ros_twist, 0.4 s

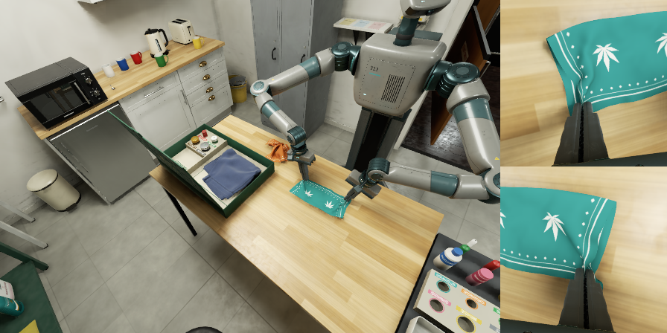R 528 -125 21, 0 26 -97, -1 -97 -26, 2. L 518 97 21, 0 -27 -96, 0 -96 27, 2. Base. Camera 1224 244 978, -45 -50 -74, -66 75 -11

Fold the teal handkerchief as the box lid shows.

right_twist: {linear: {x: 0.002, y: -0.009, z: -0.002}, angular: {x: -0.11, y: 0.00, z: 0.00}}
right_gripper: {position: 0.015}
left_twist: {linear: {x: 0.001, y: 0.008, z: -0.002}, angular: {x: 0.11, y: 0.01, z: 0.00}}
left_gripper: {position: 0.015}
cmd_vel: {linear: {x: 0.000, y: 0.000}, angular: {z: 0.000}}
